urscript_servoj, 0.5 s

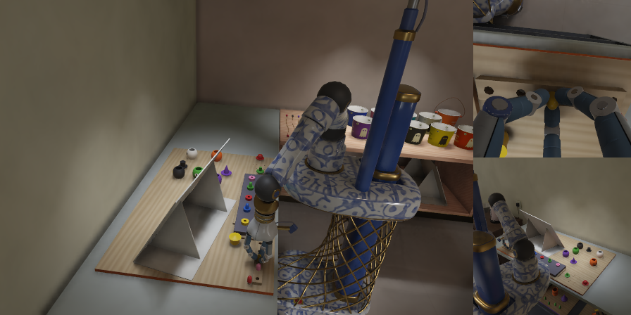R joints -79 49 -23 94 26 42 -22, 290 452 40, 0 1 -100, 41 91 1, 8, tips 0 -12 146, 11 6 147, -10 6 146. Torso joints 556. Base. Camera 309 1219 787, 8 -88 -47, -99 -12 6
servoj([-1.3810, 0.8637, -0.3968, 1.6326, 0.4552, 0.7297, -0.3854])
rq_move(240)
set_thumb([0.000, -0.012, 0.146])
set_index([0.011, 0.006, 0.147])
set_middle([-0.010, 0.006, 0.146])
set_torso([0.556])
set_base([0.000, 0.000, 0.0000])

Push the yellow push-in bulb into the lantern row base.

servoj([-1.3887, 0.8115, -0.4130, 1.6430, 0.4305, 0.7699, -0.3735])
rq_move(255)
set_thumb([0.000, 0.000, 0.140])
set_index([-0.006, -0.004, 0.137])
set_middle([0.005, -0.002, 0.137])
